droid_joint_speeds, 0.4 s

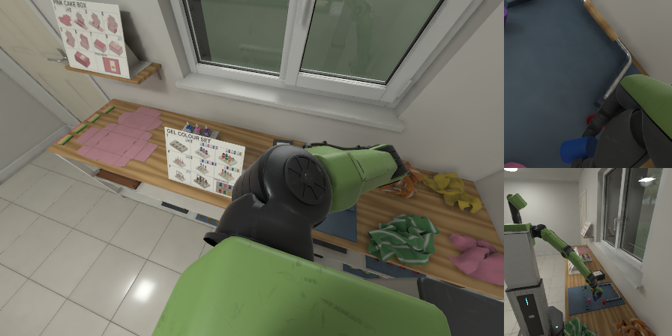R joints -64 40 33 19 113, -280 -605 826, -19 22 -96, 12 -96 -25, 11, tips 15 28 124, 16 64 125, 7 45 63, -10 43 56. Torso joints 841. Base. Head -72 56. Camera 71 -68 1585, 17 -53 -83, -95 -31 0

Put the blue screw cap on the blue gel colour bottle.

[0.11, 0.28, -0.07, 0.43, -0.69, 1.00, 0.000, 0.000, 0.000, 0.000, 0.000, 0.000, 0.000, 0.000, 0.000, 0.000, 0.000, 0.000, 0.000, 0.000, 0.000, 0.000, 0.00, 0.00]
